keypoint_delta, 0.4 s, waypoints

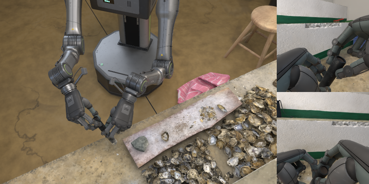R -189 864 457, 58 79 -20, 2 -26 -97, 18, tips 18 37 148, 28 73 149, 8 73 149, -11 49 69, -26 48 62. L -156 918 443, -57 79 -23, -3 26 96, 21, tips 18 -34 148, 28 -74 149, 7 -72 148, -12 -51 67, -26 -50 60. Camera 1153, -1 82 57, 100 2 0

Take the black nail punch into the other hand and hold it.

R500500500501496486500503514t502522493i498489497m500490496r499502498l500500500 L500500500500502504500499496t500502500i500497500m500497500r500500500l501501500
